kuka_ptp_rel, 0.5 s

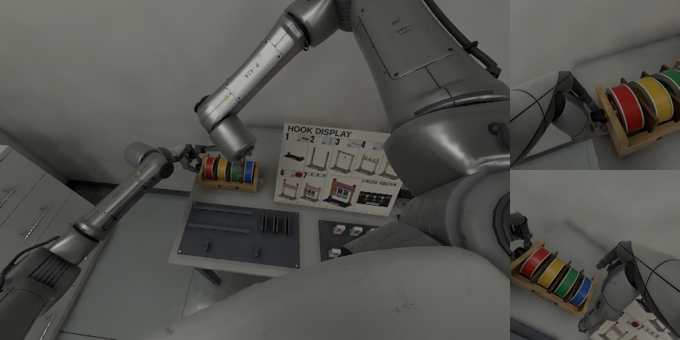R joints 99 42 -112 118 -123 77 -45, 524 -144 187, -1 -1 -100, 87 -49 0, 68, tips 9 -7 133, 17 108 135, 7 47 80, -11 43 71. L joints 39 24 -51 87 48 -49 32, 657 -8 54, -20 -36 -91, -88 48 0, 10, tips 16 -32 134, 17 -69 135, 7 -49 67, -11 -47 60. Torso joints 882. Base. Head -23 54. Camera 127 -24 712, 53 -23 -82, -39 -92 1

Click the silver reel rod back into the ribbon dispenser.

R: PTP_REL {A1 0.01, A2 -0.24, A3 0.07, A4 -0.26, A5 0.18, A6 0.06, A7 -0.11}
R: GRIP(68.2)
L: PTP_REL {A1 0.39, A2 1.25, A3 0.46, A4 -0.85, A5 2.50, A6 0.66, A7 -2.07}
L: GRIP(0.0)
L: SET_thumb({thumb_x -2.0, thumb_y -1.0, thumb_z 0.0})
L: SET_index({index_x 0.5, index_y -0.2, index_z 1.1})
SET_base({forward -0.1, left -0.1, turn_left -0.10})
